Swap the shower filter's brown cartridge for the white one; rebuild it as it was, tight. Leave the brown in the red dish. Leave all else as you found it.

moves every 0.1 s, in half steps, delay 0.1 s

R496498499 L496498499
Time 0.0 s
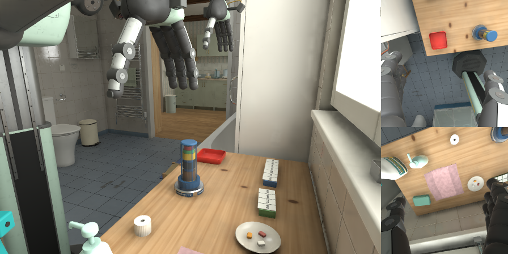C515 R486508342499600500556500583126t500425645i523574647m500574647r477574647e404481367 L521485469499600500445500417126t500576645i523426647m500426647r477426647e464387514

hold
L497496503500498500500
L497494511499496498500
L497494520499492498500
L495494526499488498500
L495492533499486498500e491496511
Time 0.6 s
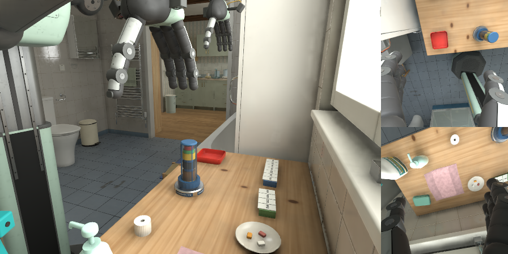C515 R486508342499600500556500583126t500425645i523574647m500574647r477574647e404481367 L521484472500600500448500414126t500576645i523426647m500426647r477426647e463387517

L494492537499484498500e488494514
L494492542499480498500e488498522
L491494547499478498500e486500529
L489496553498476499500e481502533
L485498555498474499500e480506537
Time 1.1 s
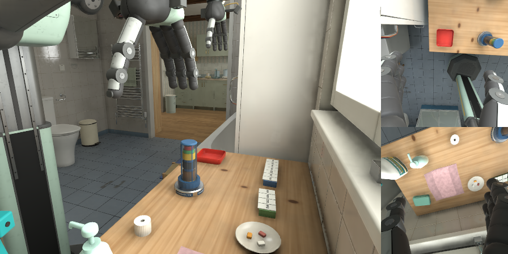C515 R486508342499600500556500583126t500425645i523574647m500574647r477574647e404481367 L520483484502600499465500406126t500576645i523426647m500426647r477426647e458386524

L481502556496470499500e479508540
L477506555494468502500e477510542
L474512552494468502500e477516542
L468518547494468502500e478522544
L465524542493468504500e478526544
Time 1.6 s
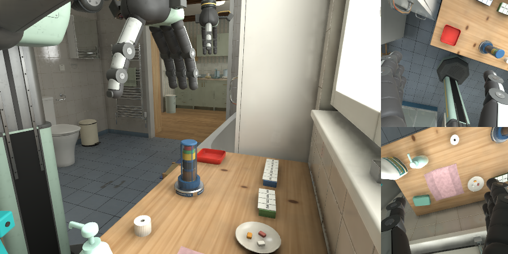C515 R486508342499600500556500583126t500425645i523574647m500574647r477574647e404481367 L515485499502600494493494400126t500576645i523426647m500426647r477426647e451389538

L460530535492468507500e480532544
L457534525490468507500e481536541
L455540516488468510500e482542543
L451544504489470512500e487548539
L450548492487472512500e490554536
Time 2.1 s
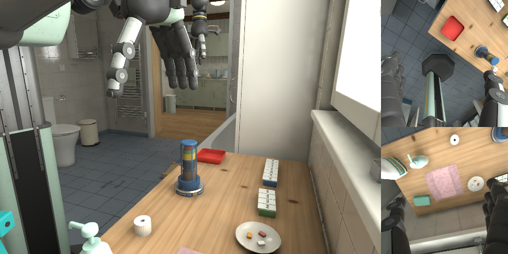C515 R486508342499600500556500583126t500425645i523574647m500574647r477574647e404481367 L505495506498599485524485404126t500576645i523426647m500426647r477426647e443398551

L448548480487474512500e493558531
L447546470488476514500e497560526
L448546457488478516500e504566522
L447542447488480516500e510568514
L446538439488484516500e513568509
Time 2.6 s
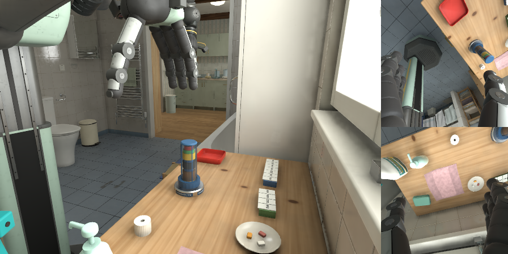C515 R486508342499600500556500583126t500425645i523574647m500574647r477574647e404481367 L491508497490595472548480415126t500576645i523426647m500426647r477426647e440414560

L446534433490488516500e518566503
L447528428492490515500e524562495
L446522424492492515500e525558494
L445516422494494514500e531554486
L447512426496496514500e534544480
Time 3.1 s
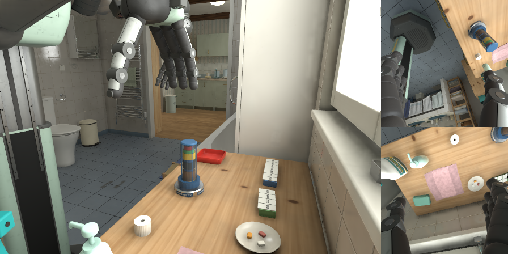C515 R486508342499600500556500583126t500425645i523574647m500574647r477574647e404481367 L477517478480590462560481422126t500576645i523426647m500426647r477426647e444430561

L445508429498498513500e537538476
L447504434499500511500
L450500438500502508500
Re500496500 L453498447502502508500e536520468
L455496453504502505500e539508470
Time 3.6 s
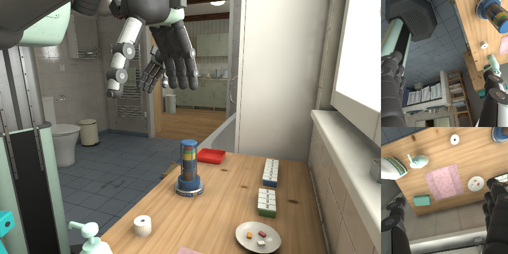C515 R486508342499600500556500583126t500425645i523574647m500574647r477574647e404481367 L463519460471588462562487422126t500576645i523426647m500426647r477426647e453440555

L451494454506502505500e535506464
L452494458507502504500e539500463
L462494470507502502500e534496467
L468492476506504500500e526494469
L468494484506504500500e527492473
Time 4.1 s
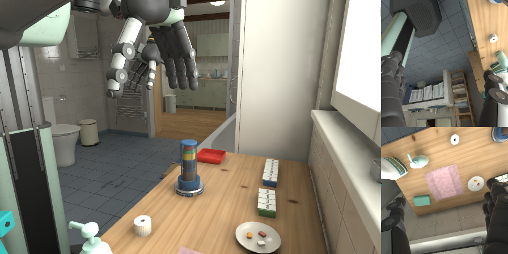C515 R486508342499600500556500583126t500425645i523574647m500574647r477574647e404481367 L453517450467589467561493421126t500576645i523426647m500426647r477426647e462440546

L474496489508502498500e523488472
L477496492508500498500e522488477
L479496494508500498500e520486477
L484496494506500498500e515488481
L486496496506502498500e515488479
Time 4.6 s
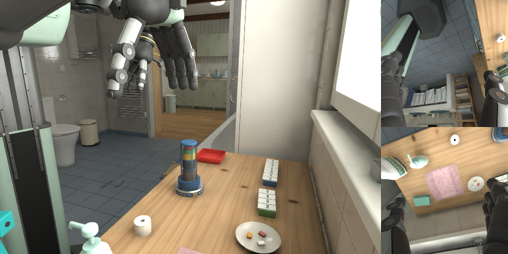C515 R486508342499600500556500583126t500425645i523574647m500574647r477574647e404481367 L447517448468591474559498420126t500576645i523426647m500426647r477426647e467437540

L487496500506502498500e514486483
L490496501503500497500
L492498500503500497500
hold
hold
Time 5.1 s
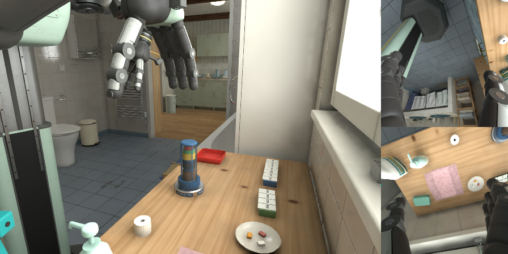C515 R486508342499600500556500583126t500425645i523574647m500574647r477574647e404481367 L445517448470593478559500419126t500576645i523426647m500426647r477426647e470435536

hold
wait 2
L494496500
L492496500
hold
hold
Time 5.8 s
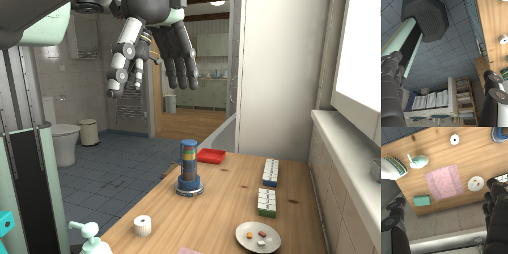C515 R486508342499600500556500583126t500425645i523574647m500574647r477574647e404481367 L445516448470593478559500419126t500576645i523426647m500426647r477426647e470434536

hold
B501504503
B504514509
B507527517
B510539525
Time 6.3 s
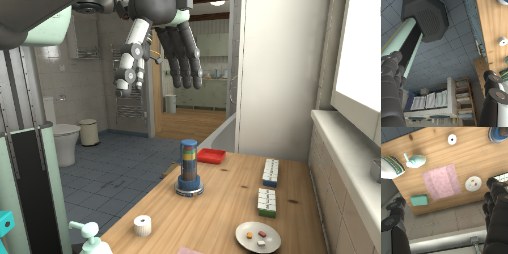C515 R489508346500600501554500584126t500425645i523574647m500574647r477574647e407481369 L446516451471593478560500420126t500576645i523426647m500426647r477426647e471435539

B512547531
B513552534
B514554535
B514553535
B512548532
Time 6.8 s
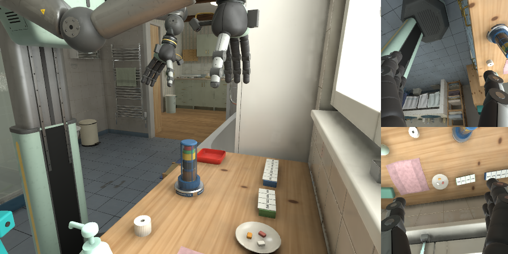C515 R523508385499600500543501590126t500425645i523574647m500574647r477574647e435481395 L467516484473593474570500428126t500576645i523426647m500426647r477426647e478435571

B510541527
B508531520
B505519513
hold
hold
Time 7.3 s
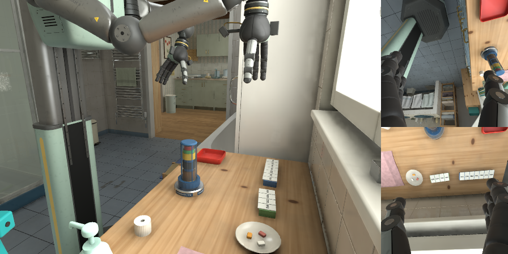C515 R540508411499600499536501593126t500425645i523574647m500574647r477574647e454481416 L477516506475592471575500434126t500576645i523426647m500426647r477426647e482434596

hold
hold
hold
hold
hold
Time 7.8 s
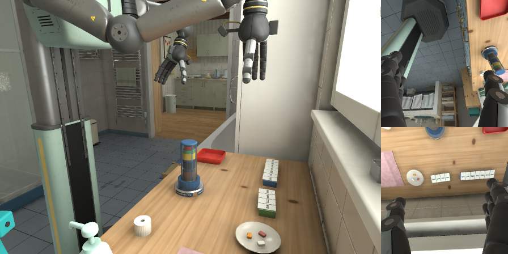C515 R539508410499600500536500593126t500425645i523574647m500574647r477574647e455481416 L476516504475593472575500434126t500576645i523426647m500426647r477426647e482435596

hold
hold
hold
R496498499
Li500495498r500495498
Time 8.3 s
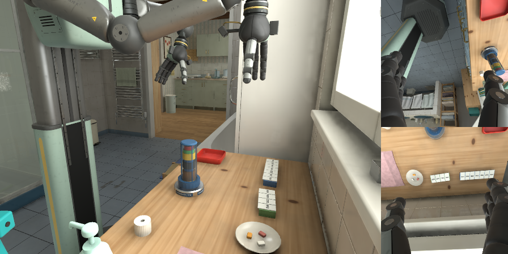C515 R539508410499600500536500593126t500425645i523574647m500574647r477574647e455481417 L476516504475593472575500434126t500576645i523426647m500426647r477426647e482434596

Li500485492r500485492
Li500483491r500483491
Li500477486r500477486
hold
Li500489491r500489491
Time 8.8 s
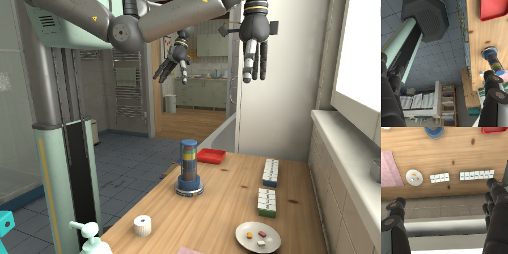C515 R540508410499600500536500593126t500425645i523574647m500574647r477574647e455481417 L476516505475593472575500434126t500576645i523405635m500426647r477405635e482435596

hold
Li500497497r500497497
Li500498498r500498498
R498496499498500499500
R501492496495502497500
R502486493493504496500
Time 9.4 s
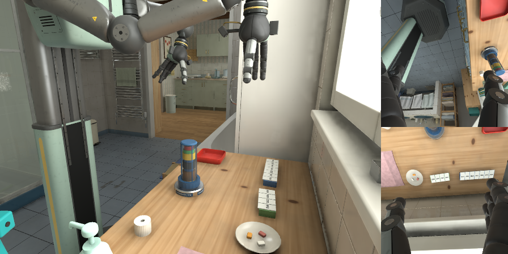C515 R540508410500600499536501593126t500425645i523574647m500574647r477574647e455481417 L476516505475593472575500434126t500576645i523402633m500426647r477402633e482435596

R505480490488506493500 Li500498498r500498498
R509476489483508491500
R511472488478508490500
R511468488475510487500 Li500497498r500497498
R514464490474510483500
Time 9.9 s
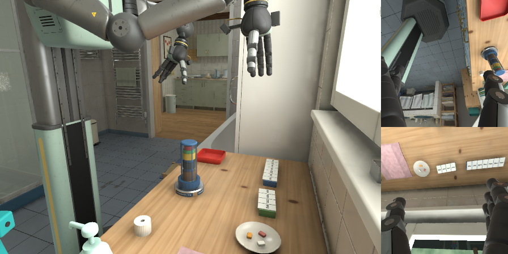C515 R543503407506599485542511590126t500425645i523574647m500574647r477574647e455479414 L476516505475593472575500434126t500576645i523404635m500426647r477404635e482435596

R514462492471510479500 Li500496497r500496497
R515462495468510478500 Li500495496r500495496
R515462500467510474500
R514466504467508472500
R514472506468504470500
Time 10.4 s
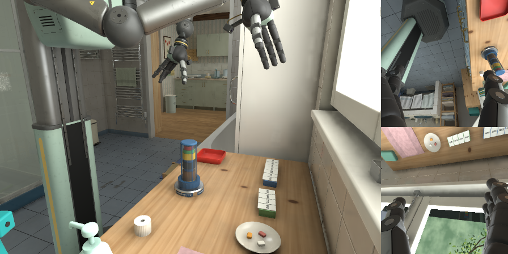C515 R548493405521588457554526580126t500425645i523574647m500574647r477574647e455477407 L476516505475593472575500434126t500576645i523399630m500426647r477399630e482435596

R515472508467500468500
R513478509469496465500
R514486511473492464500
R512496513475484464500
R510502514477476465500
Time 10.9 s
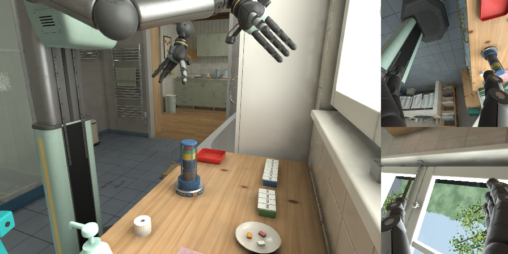C515 R553486408545561435563531572126t500425645i523574647m500574647r477574647e454473396 L476516505475593472575500434126t500576645i523398629m500426647r477398629e482435596

R504514513481470470500
R498526515486464475500
R489540514490458482500e471474429
R476554511495456491500e466468427
R461568508499456498500
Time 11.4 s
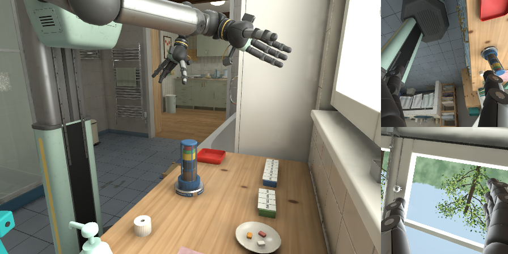C515 R555492412577534445547528584126t500425645i523574647m500574647r477574647e448467378 L476516505475593472575500434126t500576645i523397629m500426647r477397629e482435596

R445578504504456505500
R430584502508458512500e448470432
R416586500513464517500e449472440
R407584496516470520500e449474447
R401582496517474522500e451476454
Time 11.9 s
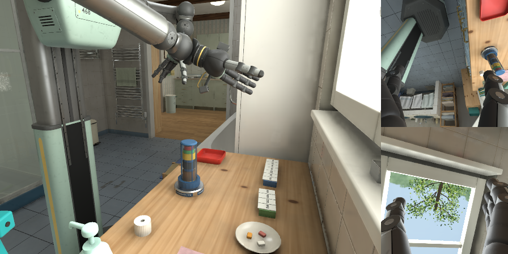C515 R540513414589541480510524596126t500425645i523574647m500574647r477574647e436457360 L476516504475593472575500434126t500576645i523397629m500426647r477397629e482434596

R403568498517480522500e453478460
R406560499517484522500e454482464
R412550499516486520500e460484472
R425538501515490516500e468484478
R440528501512492513500e477488486
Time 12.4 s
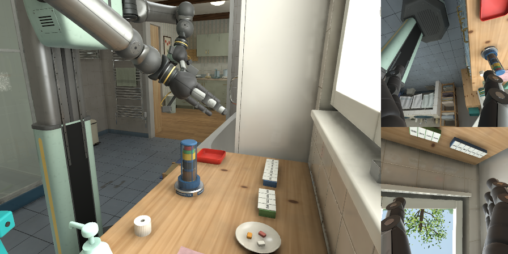C515 R514532415581559504489508599126t500425645i523574647m500574647r477574647e423451349 L476516504475593472575500434126t500576645i523397629m500426647r477397629e482435596

R457518502509496510500e485494492
R475510501506498505500e490498495
R488504502e498500499
hold
hold
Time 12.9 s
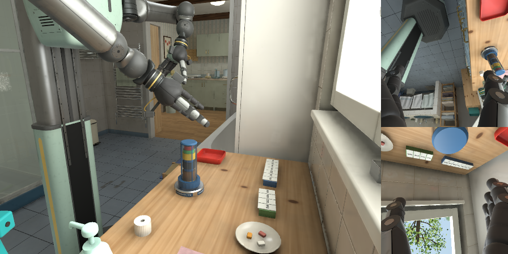C515 R504537415576564512485500599126t500425645i523574647m500574647r477574647e418449346 L476516504475593472575500434126t500576645i523397629m500426647r477397629e482435596

hold
hold
hold
R496496499
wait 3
R493500504498508515500t500502500i500497500m500497500r500497500 L504514484497492503500
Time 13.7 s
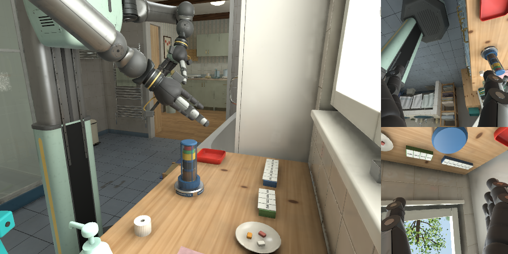C515 R504537415576564512485500599126t500425645i523574647m500574647r477574647e418449346 L476516504475593472575500434126t500576645i523397629m500426647r477397629e482435596

R490500509498514528500t500506500i500494500m500494500r500494500 L509532468495486504500
R493496511498520534500t500509500i500491500m500491500r500491500e577452542 L515542458493482504500
R490498507497524540500t500511500i500490500m500490500r500490500e592444556 L515544454491480505500
R489496505497526545500t500510500i500489500m500489500r500489500e588454563 L516546449489478505500
R485498507501532552500t500508500i500489500m500489500r500489500e578468571 L516554441487476506500
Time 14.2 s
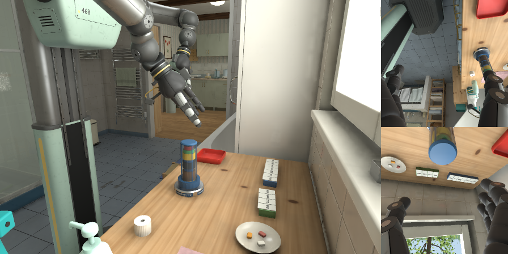C515 R502537417556583500501499600111t500435646i523563647m500563647r477563647e432441353 L480526494476590463584500446126t500576645i523397629m500426647r477397629e486438592

R483498507505536559500t500506500i500496500m500496500r500496500e573478568 L517564432487472506500
R483500507510536560500t500506500i500496500m500496500r500496500e556486561 L521566429485470507500
R485500505512532553500t500501501 L520566427485470505500
R489498503510524541500t500495499i500501499m500501499r500501499 L520566427484470503500
R490498503509518529500t500498499i500499500m500499500r500499500 L520564427484468503500
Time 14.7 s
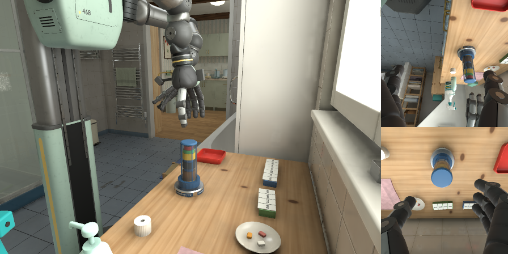C515 R497538419509600497531500595096t500441646i523555647m500555647r477555647e447436368 L486544475483583447595500469126t500576645i523397629m500426647r477397629e492450583

R492500502t500503499 L520566427484468503500
R494500500501502504500t500514501i500493501m500493501r500493501 L518566428484470501500e507564452
R496498499t500502500i500500499m500500499r500500499 L518564428483470499500e503564449
Rt500502500i500499500m500499500r500499500 L518558436485472498500e496564453
Rt500498499i500502500m500502500r500502500 L512548448489478499500
